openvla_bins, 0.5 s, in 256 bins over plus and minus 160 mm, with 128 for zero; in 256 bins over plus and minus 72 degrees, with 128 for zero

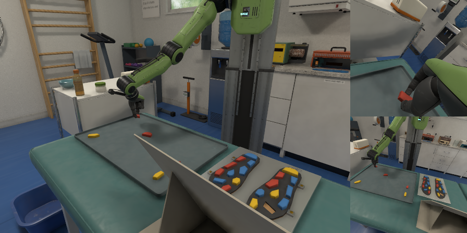R -202 -12 1118, 2 89 45, 21 -45 87, 4, tips 15 34 124, 16 61 125, 7 45 62, -11 43 56. Base. Camera 452, -2 -93 -36

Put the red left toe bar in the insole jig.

128 128 128 128 128 128 0 128 128 128 128 128 128 128 128 128 128 128 128 130 128 141
